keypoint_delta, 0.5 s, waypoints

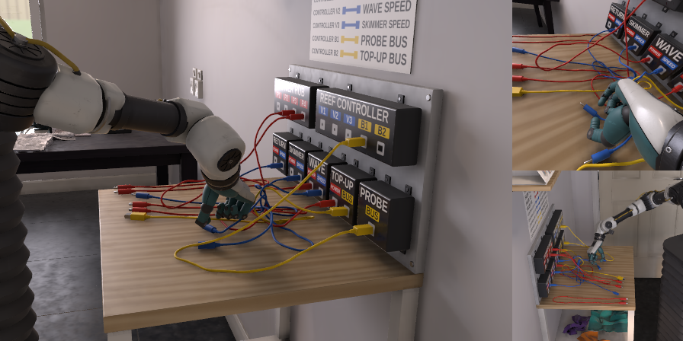R -78 350 920, -32 93 18, 52 1 86, 13, tips 17 27 107, 17 67 108, 6 43 74, -9 40 66, -22 39 59. Base. Camera 373, 0 26 97, 100 -1 0

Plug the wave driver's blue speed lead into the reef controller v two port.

R491516500509501522514500508t500500500m500500500r500500500l500500500 B500500500
